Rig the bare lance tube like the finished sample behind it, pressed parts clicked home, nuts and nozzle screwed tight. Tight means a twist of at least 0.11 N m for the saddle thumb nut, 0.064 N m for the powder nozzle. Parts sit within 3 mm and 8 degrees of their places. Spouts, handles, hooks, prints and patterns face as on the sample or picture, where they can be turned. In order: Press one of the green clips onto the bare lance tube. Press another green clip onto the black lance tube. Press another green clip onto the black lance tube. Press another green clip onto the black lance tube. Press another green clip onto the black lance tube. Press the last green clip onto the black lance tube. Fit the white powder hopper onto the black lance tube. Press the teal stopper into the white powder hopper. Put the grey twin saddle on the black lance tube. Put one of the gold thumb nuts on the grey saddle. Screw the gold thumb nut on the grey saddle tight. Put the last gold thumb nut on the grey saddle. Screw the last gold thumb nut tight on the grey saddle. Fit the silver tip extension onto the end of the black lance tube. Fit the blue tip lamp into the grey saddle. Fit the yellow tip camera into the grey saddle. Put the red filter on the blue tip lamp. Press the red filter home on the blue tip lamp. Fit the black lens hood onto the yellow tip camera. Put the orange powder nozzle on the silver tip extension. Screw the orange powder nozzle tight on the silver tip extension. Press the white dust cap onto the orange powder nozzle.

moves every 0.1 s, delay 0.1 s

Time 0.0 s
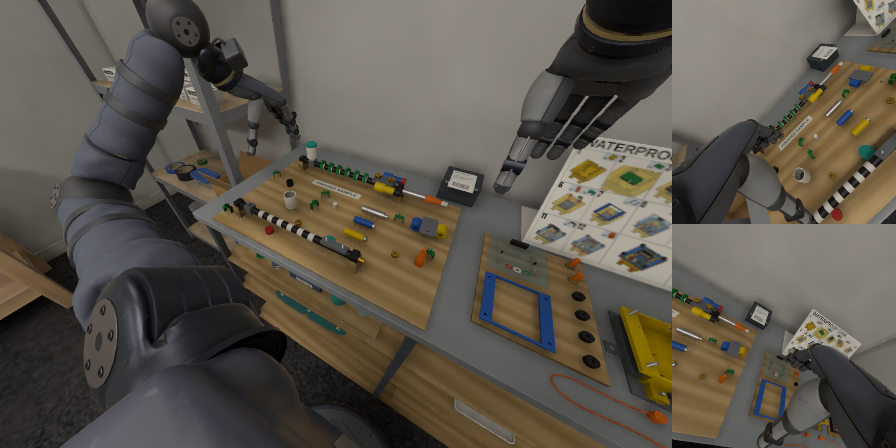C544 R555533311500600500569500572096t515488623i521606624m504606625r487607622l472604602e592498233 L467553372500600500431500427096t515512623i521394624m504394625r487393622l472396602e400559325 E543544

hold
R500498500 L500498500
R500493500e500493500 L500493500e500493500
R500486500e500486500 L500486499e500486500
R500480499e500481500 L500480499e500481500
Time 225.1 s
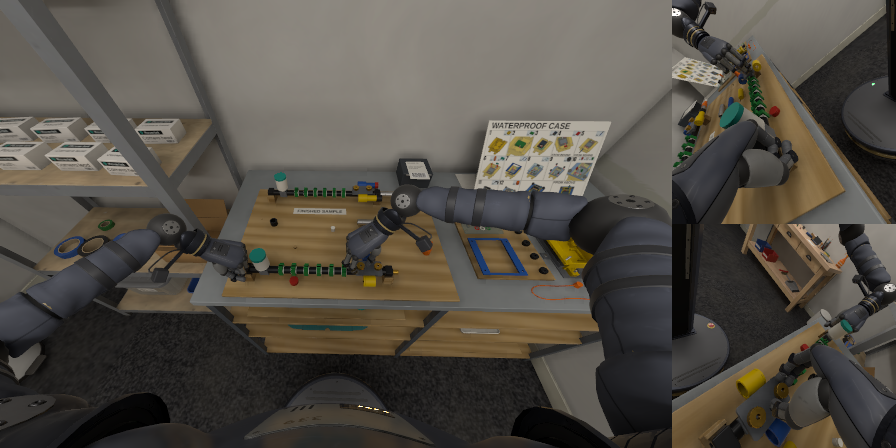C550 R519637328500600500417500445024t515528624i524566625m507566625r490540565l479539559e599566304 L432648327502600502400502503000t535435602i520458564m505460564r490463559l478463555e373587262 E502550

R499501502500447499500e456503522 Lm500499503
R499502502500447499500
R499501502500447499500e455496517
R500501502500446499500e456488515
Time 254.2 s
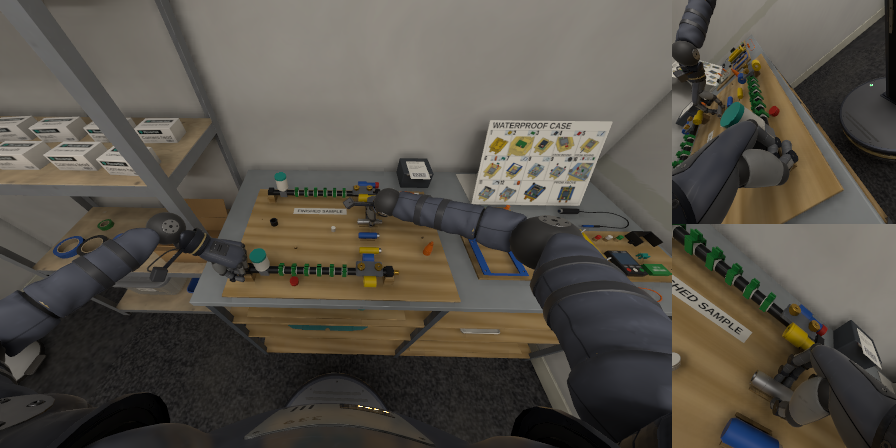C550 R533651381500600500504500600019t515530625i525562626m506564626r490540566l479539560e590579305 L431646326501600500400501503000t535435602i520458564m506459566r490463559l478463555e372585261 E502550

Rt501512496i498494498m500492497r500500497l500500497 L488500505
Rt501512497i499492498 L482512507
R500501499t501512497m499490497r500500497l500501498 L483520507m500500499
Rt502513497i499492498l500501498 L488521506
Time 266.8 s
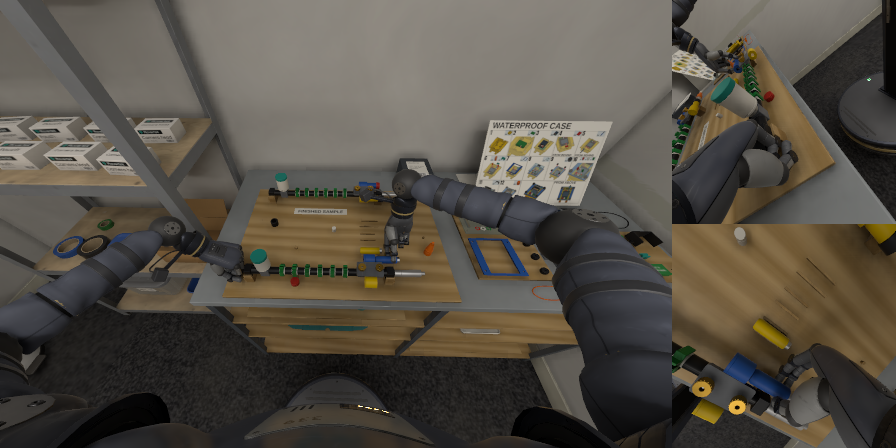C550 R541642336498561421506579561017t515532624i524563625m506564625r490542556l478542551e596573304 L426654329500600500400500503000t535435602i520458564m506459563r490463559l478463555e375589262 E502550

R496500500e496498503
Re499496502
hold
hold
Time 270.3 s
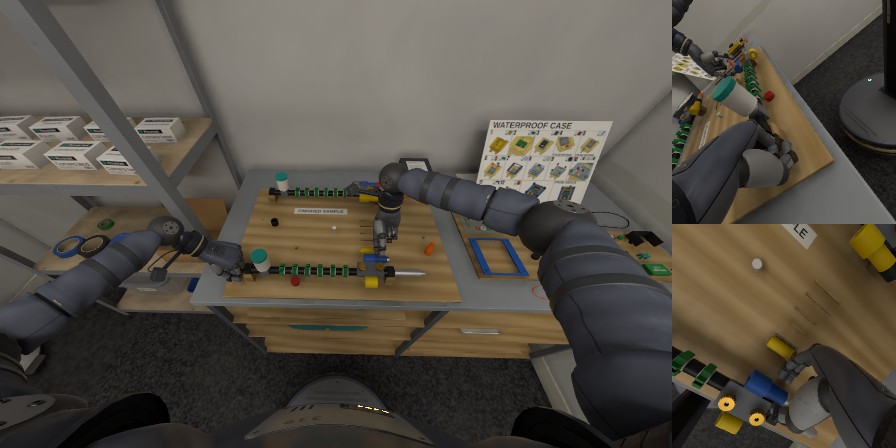C550 R534638341498564423506577564035t514522624i522573625m507572626r490541560l478540554e591572307 L426654329501600500400501503000t535435602i520458563m506457568r490463559l478463555e375589262 E502550

R500496511519499500500r500500502l500500503
R501502506524498500500r500500502l500500502e523491490 Lm499500500
R501505504527498501500r500500502l500500502 Lm499500499
R500507504529499501500r500500502 Lm499501499
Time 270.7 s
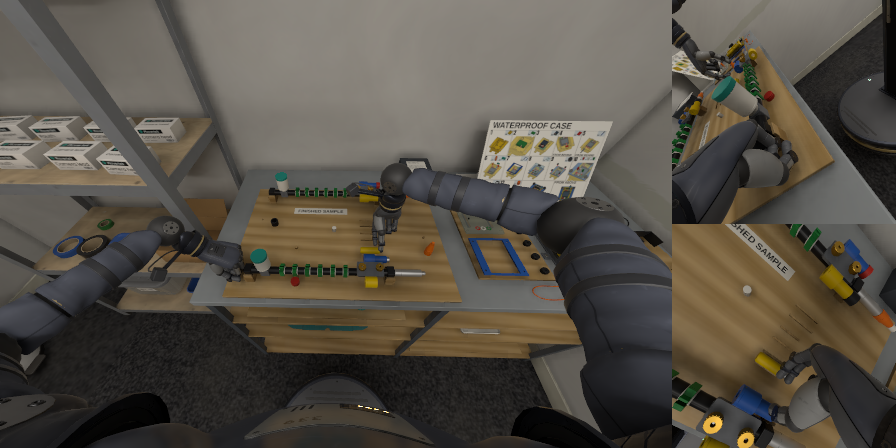C550 R534639346500586450504550586035t514522625i524571625m506572626r490541563l478540558e598568304 L426654329501600500400501503000t535435602i520458563m505458567r490463559l478463555e375589262 E502550

R500509503529499500500r500500502 L502500499
R499510502527499500500l501499501 Lm500501499
R499509502525500501500 Lm501501498
R500507502519500501500r500499501
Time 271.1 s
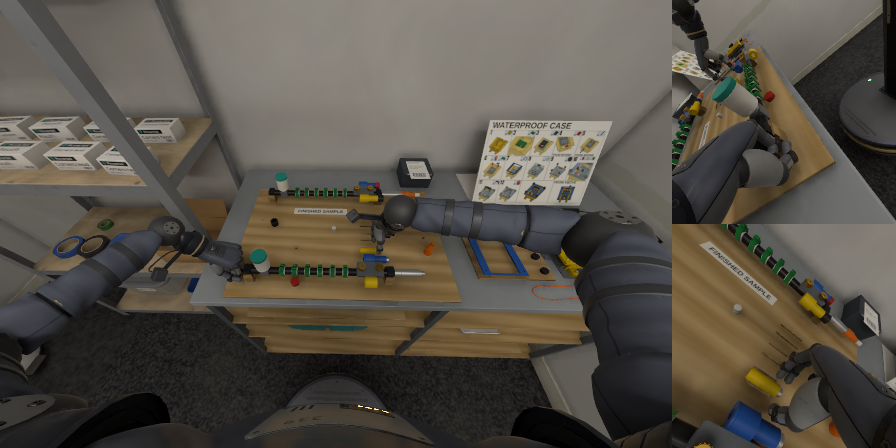C550 R533643349500599488503512599035t514522625i524571625m506572626r490541565l479539560e605572298 L426654329501600500400501503000t535435602i520458563m505459565r490463559l478463555e375589262 E502550

R500505501513500500500 Lm501501498
hold
R500501501502500500500
hold
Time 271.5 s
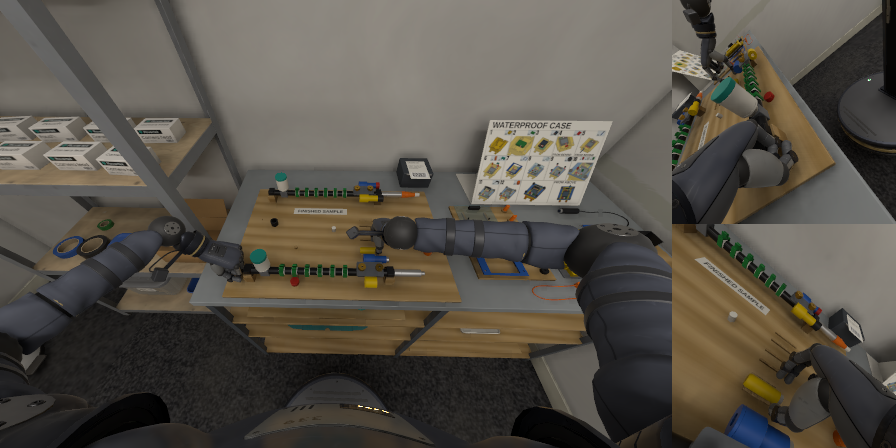C550 R533644350500600500503500600035t514522625i524571625m506572626r490540566l479539560e606575297 L426654329500600500400500503000t535435602i520458563m506460563r490463559l478463555e375589262 E502550

Lm500500501
Rt501504500i500497500m500496500
R500503500t501512498i500495499m500494498r500500499l500500499
R500507500t500503500i500497500m500497500r500500501l500501500
R500511499500501500500t501513497i499494499m500493498r500500499l500500499
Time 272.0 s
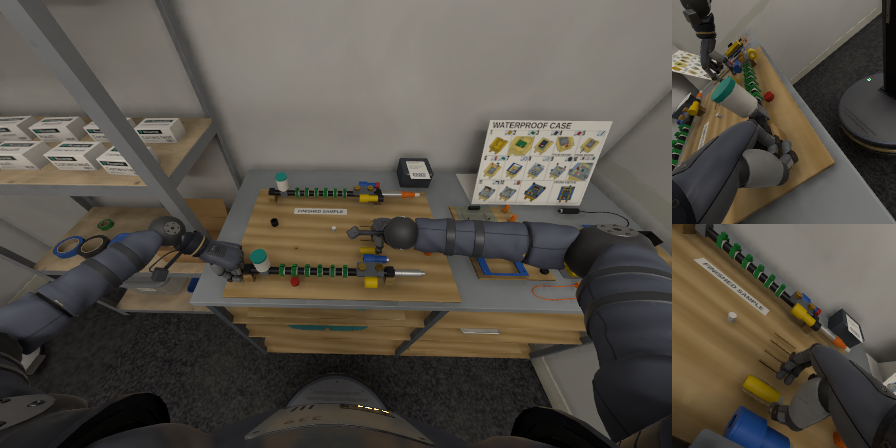C550 R533645350500600500503500600024t515528624i524568625m506567625r490540565l479539559e605575296 L426654329500600500400500503000t535435602i520458563m506460564r490463559l478463555e375589262 E502550

R500514500t500496501i500501501m500501501r500500501l500500501e496505501
R500513500i500501500
R500508500
R501504500
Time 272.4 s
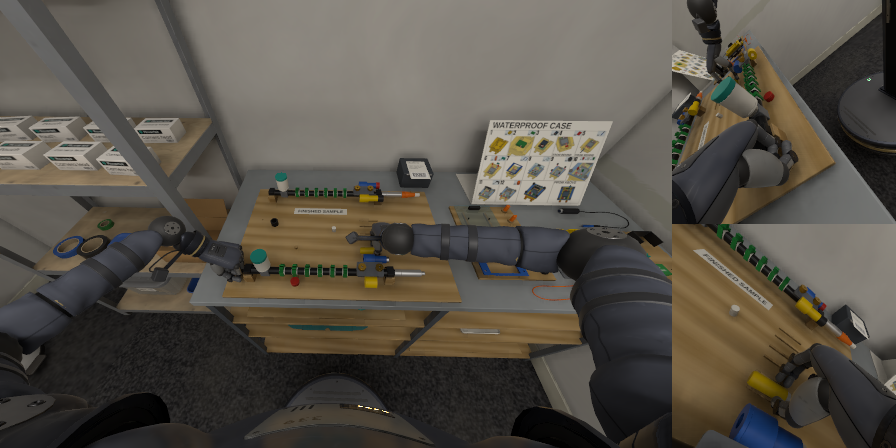C550 R533650350500600500504500600023t515529624i523567625m507567625r490540566l479539560e604577297 L426654329500600500400500503000t535435602i520458563m506460564r490463559l478463555e375589262 E502550

hold
hold
hold
Rt500506500i500493501m500494500
R500501500i500490501
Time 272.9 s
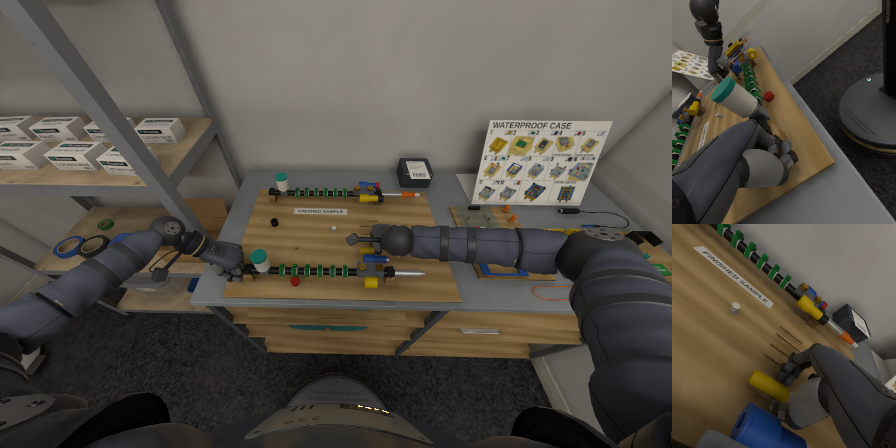C550 R533651350500600500504500600027t515526625i523568625m507568626r490540566l479539560e604578296 L426654329500600500400500503000t535435602i520458563m506460564r490463559l478463555e375589262 E502550

Rt500506500i500495500m500494500
Rt500502499i500497499m500498499
Rt501509498i499495498m500496498r500500499l500500499
R500501498t501515495i499492497m499493496r500500497l501500497
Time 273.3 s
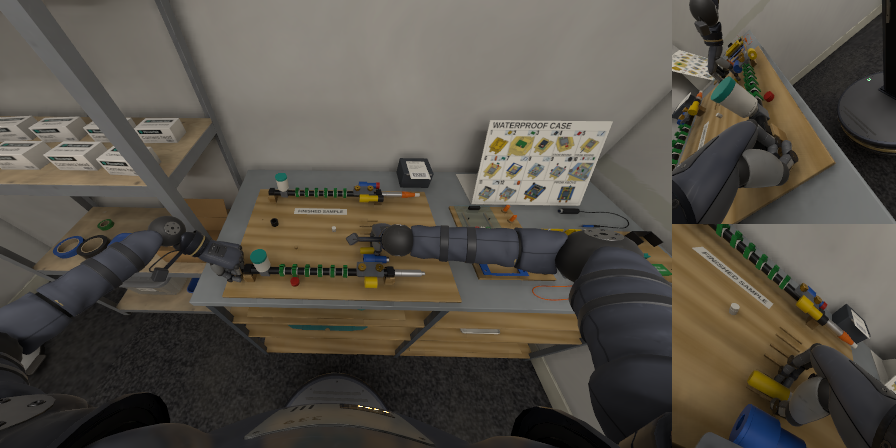C550 R533651350500600500504500600020t515529625i524563626m507565626r490540566l479539560e604578296 L426654329500600500400500503000t535435602i520458563m506460564r490463559l478463555e375589262 E502550

R500497498t502518494i498490497m499490496
R500491498i498489497r500500497
R500480496502500500500t502515495m500488495r500500497l501500497
R501470493505499500500t502516495m500491497
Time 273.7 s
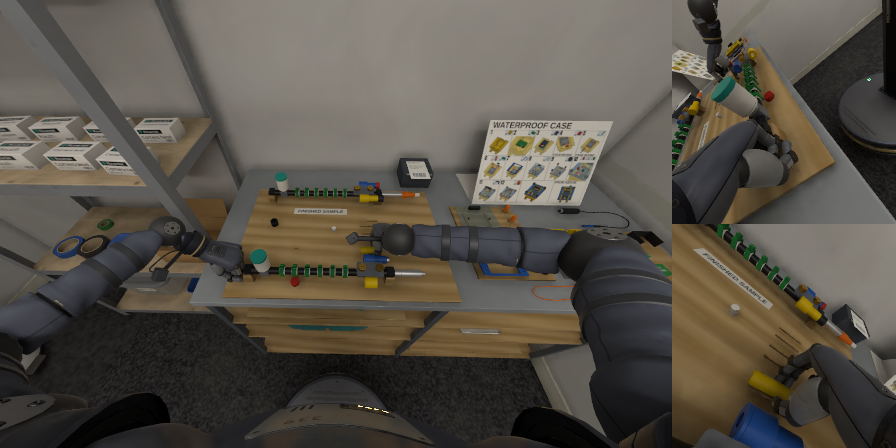C550 R533649349500600500504500600017t515531624i523562626m506563625r490540563l479539557e605577296 L426654329500600500400500503000t535435602i520458563m506460564r490463559l478463555e375589262 E502550

R503463485510499499500r500500497e515487493
R506461476515499499500r500500497l500500498e519489488
R508465467520499499500e519498483
R509473460524499499500r500501497l500500498e517508480
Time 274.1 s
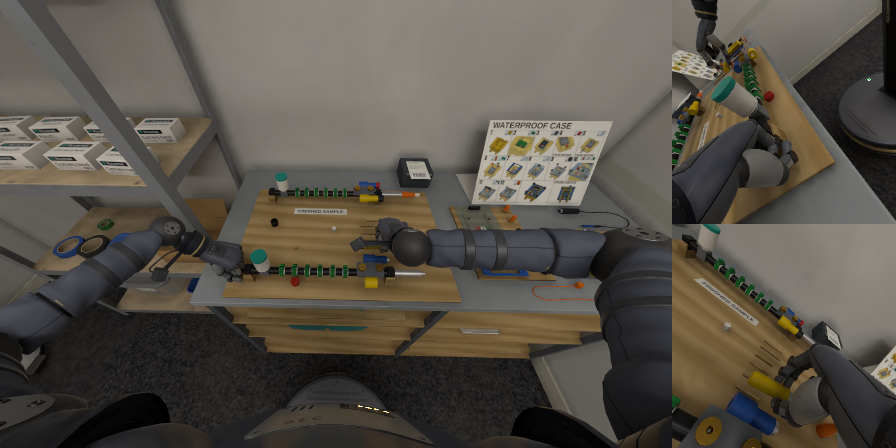C550 R535631341501597523502477597017t515531624i523562626m507563625r490540559l479539554e613573291 L426654329500600500400500503000t535435602i520458563m506460564r490463559l478463555e375589262 E502550

R510483456526500500500e513517479
R510492455527500500500e508526478
R510504455528500500500r500501499l500501499e502533478
R509513457527501500500
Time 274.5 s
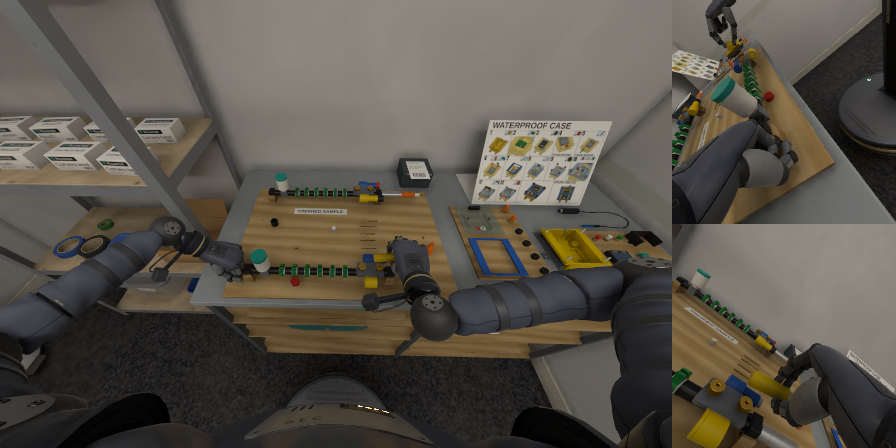C550 R539626325502584555501445584017t515531624i523562626m507563625r490540558l479539553e617579284 L426654329500600500400500503000t535435602i520458563m506460564r490463559l478463555e375589262 E502550

R508523463524501500500e494541475
R507531471521501500500r499501499l500501499e494541470
R505531486515500500500e495530474
R502526502508500500500e496519482
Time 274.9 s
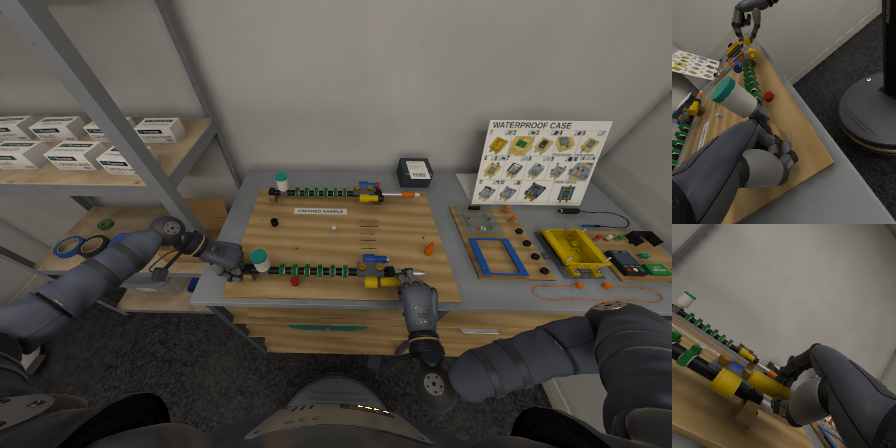C550 R543637312502559581502419559017t515531624i523562626m507563625r490542557l478541551e615598271 L426654329500600500400500503000t535435602i520458563m506460564r490463559l478463555e375589262 E502550

R501518510503500500500i499491497m499493497r500502499l500501499e497511490
R500510510e499505494
R500504506
hold
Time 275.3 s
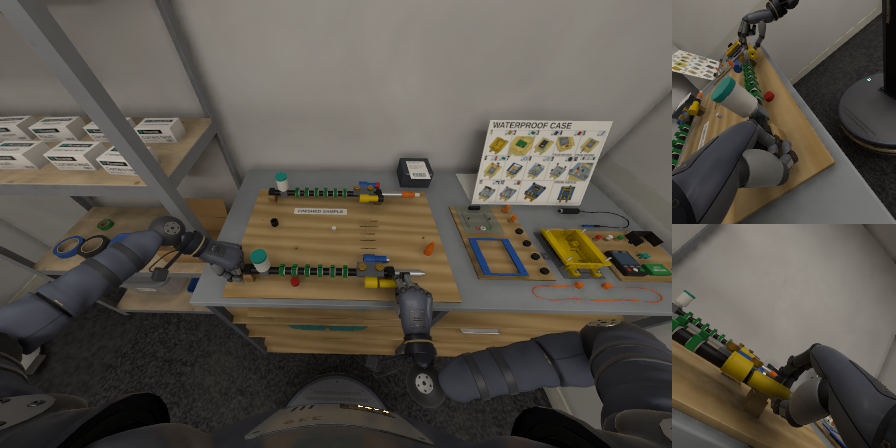C550 R543642316502557582502418557017t515531624i524562626m506563625r490543556l478542551e614601267 L426654329500600500400500503000t535435602i520458563m506460564r490463559l478463555e375589262 E502550

hold
hold
R500500500500501501500
R499500500
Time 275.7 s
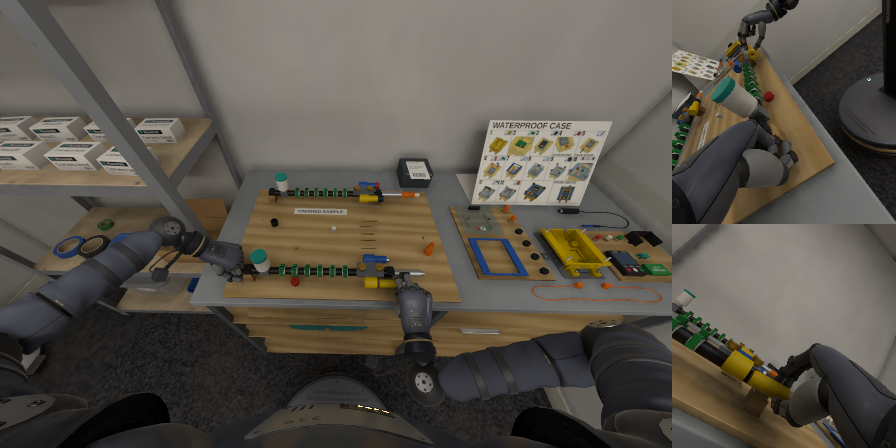C550 R543642316502557582503418557017t515531624i524562626m506563625r490543556l478542550e614601267 L426654329500600500400500503000t535435602i520458563m506460564r490463559l478463555e375589262 E502550

R498500499500501503500
R497500499500501504500
R495500500501501503500
R493500500501501502500e495508497
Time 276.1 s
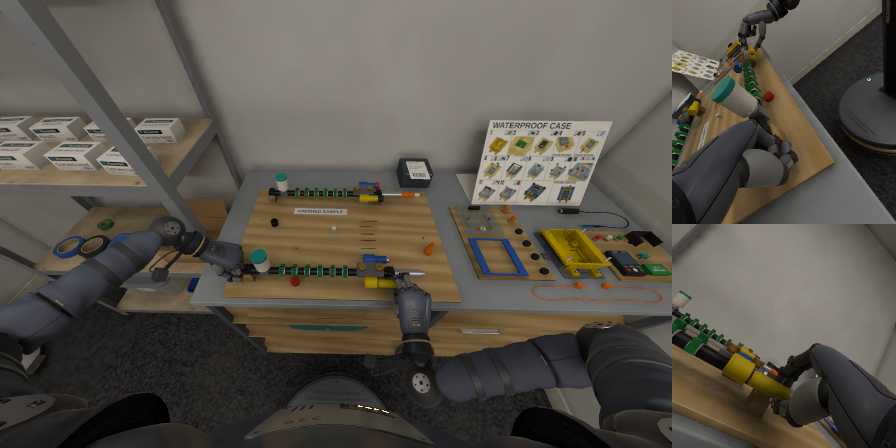C550 R542642315501557582507418557017t515531624i524562626m506563625r490543556l478542550e613602267 L426654329500600500400500503000t535435602i520458563m506460564r490463559l478463555e375589262 E502550

R494500500e497507494
R496500500e499505494
Re500503496
R499500500
